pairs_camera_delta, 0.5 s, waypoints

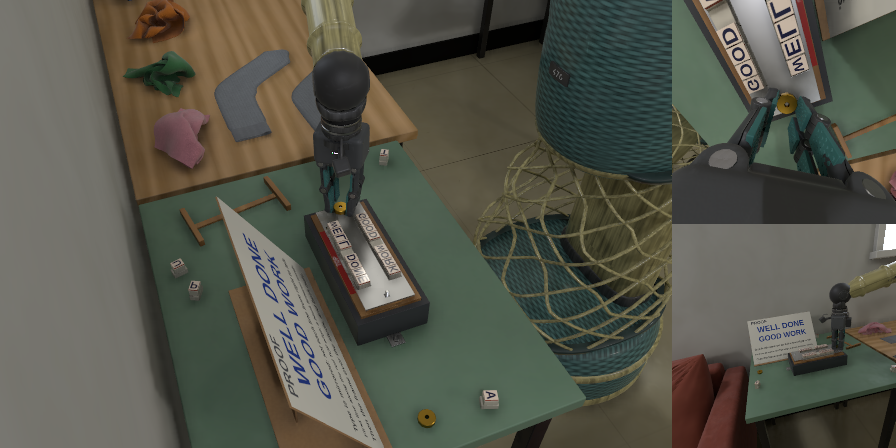R 11 -46 1091, 2 72 70, -96 -19 22, 24. Camera 822, -2 -71 -70

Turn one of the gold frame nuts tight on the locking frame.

position x=+6 y=+3 z=-3 rotation rx=+1.1 ry=+27.1 rz=+26.3 grip=-6
